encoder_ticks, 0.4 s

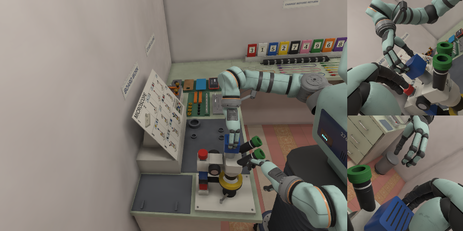R joints 92 46 -43 101 127 -96 26, 460 -14 1137, 5 -2 -100, 19 98 -1, 45, tips 13 9 105, 18 67 106, 3 67 105. L joints 51 78 -17 128 121 -55 8, 420 134 1124, 20 -42 -89, -36 81 -46, 54, tips 12 -6 105, 17 -73 105, 3 -73 105. Torso joints 224. Base. Camera 623 505 1681, 3 -79 -62, -99 5 -12
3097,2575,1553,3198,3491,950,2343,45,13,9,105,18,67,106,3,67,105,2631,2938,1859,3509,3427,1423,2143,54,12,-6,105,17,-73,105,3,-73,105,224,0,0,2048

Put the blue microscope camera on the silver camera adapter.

3101,2576,1553,3197,3495,948,2344,54,13,4,105,18,73,106,3,73,105,2631,2938,1860,3509,3427,1423,2143,54,13,-6,105,17,-73,105,3,-72,105,224,0,0,2048
